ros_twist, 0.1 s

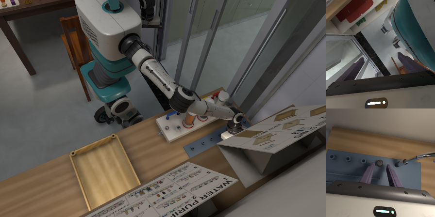R 261 -819 56, -7 -47 -88, -99 14 1, 44. L 241 -39 228, 0 0 -100, -84 54 -1, 128. Base. Camera -366 -873 1164, 37 37 -85, 80 -60 9

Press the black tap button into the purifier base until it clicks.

right_twist: {linear: {x: 0.000, y: 0.000, z: 0.000}, angular: {x: 0.00, y: 0.00, z: 0.00}}
right_gripper: {position: 0.044}
left_twist: {linear: {x: 0.000, y: 0.000, z: 0.000}, angular: {x: 0.00, y: 0.00, z: 0.00}}
left_gripper: {position: 0.128}
cmd_vel: {linear: {x: 0.000, y: 0.000}, angular: {z: 0.00}}
